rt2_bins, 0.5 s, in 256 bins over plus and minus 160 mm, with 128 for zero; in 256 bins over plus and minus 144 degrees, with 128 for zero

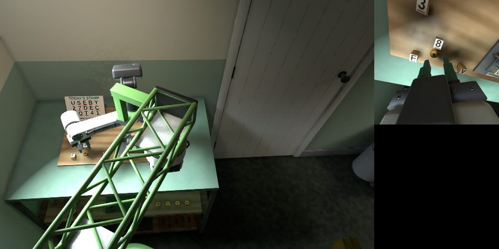R 386 497 85, 1 0 -100, 85 -53 1, 34. Base. Camera -98 -224 1266, 57 21 -79, 41 -91 6

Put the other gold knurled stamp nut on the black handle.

0 124 131 118 128 128 128 162 128 128 128
